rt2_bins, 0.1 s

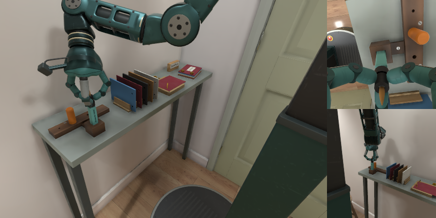R 365 289 117, 0 -1 -100, 86 -51 0, 17, tips 0 -16 137, 15 8 137, -14 8 137. Base. Camera -99 470 412, 56 -61 -55, -70 -71 8

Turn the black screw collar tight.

0 128 128 127 127 126 87 255 128 124 128 129 129 128 126 130 128 128 128 128
